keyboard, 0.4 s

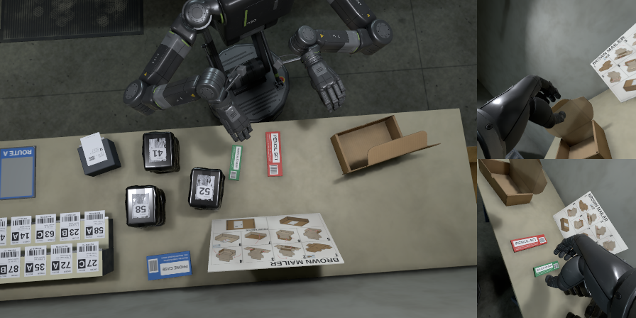R -3 1112 291, 0 100 1, 66 0 -75, 50, tips 15 14 124, 21 79 126, 4 79 125, -12 79 121, -27 82 109. L 285 1054 340, 42 64 -64, -17 75 64, 30, tips 15 -25 124, 21 -69 125, 4 -70 125, -13 -70 122, -27 -71 109. Base. Camera 1339, 0 99 15, 100 0 0

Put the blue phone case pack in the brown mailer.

R> x1 B -28 -115 6.0
